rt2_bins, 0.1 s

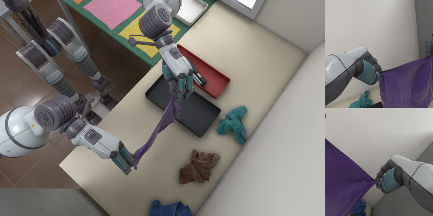R 651 -176 342, 60 -7 -80, 80 11 59, 0, tips 21 54 151, 31 69 154, 6 66 152. L 637 101 346, 43 -41 -80, -87 3 -48, 0, tips 21 -51 152, 30 -67 154, 6 -62 154. Base. Camera 784 -165 1047, -22 27 -94, 78 63 0

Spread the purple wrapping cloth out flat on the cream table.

0 127 121 128 131 132 123 255 128 128 128 128 128 128 128 128 128 130 122 128 130 129 127 255 128 128 128 128 128 128 128 128 128 128 128 128
